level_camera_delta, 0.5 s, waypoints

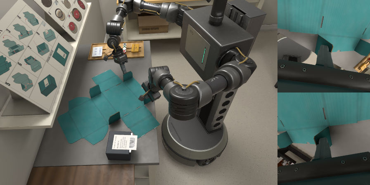R -141 877 964, 23 91 -34, -51 41 76, 0. L -3 877 753, -23 91 34, -51 -42 76, 0. Base. Camera 943, -4 74 67, 100 6 0

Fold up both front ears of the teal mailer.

R530540455494500496500 L470540545506500504500 B500500500
